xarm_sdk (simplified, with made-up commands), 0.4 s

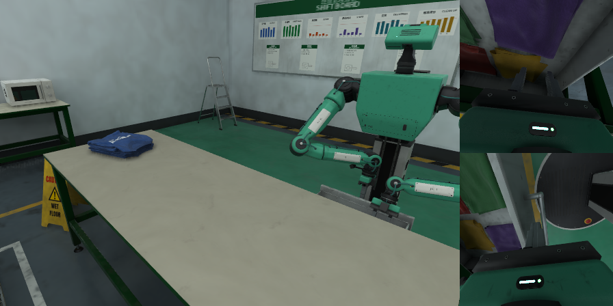R 193 -28 723, 17 -1 -99, -99 1 -17, 0. L 405 108 714, 49 -4 -87, 1 100 -4, 43. Base. Camera 1565 293 1459, -68 -64 -37, -69 73 0
right.set_servo_cartesian([193.2, -27.7, 722.7, -170.1, -0.3, -90.3])
right.set_gripper_position(0)
left.set_servo_cartesian([405.2, 107.5, 714.1, -177.1, 29.6, -179.2])
left.set_gripper_position(329)
base.move(0.0, 0.0, 0.0)

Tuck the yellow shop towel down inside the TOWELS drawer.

right.set_servo_cartesian([193.3, -27.6, 722.7, -170.1, -0.3, -90.3])
left.set_servo_cartesian([436.5, 103.3, 673.0, -175.7, 32.0, -177.5])
base.move(0.1, -0.1, 0.0)
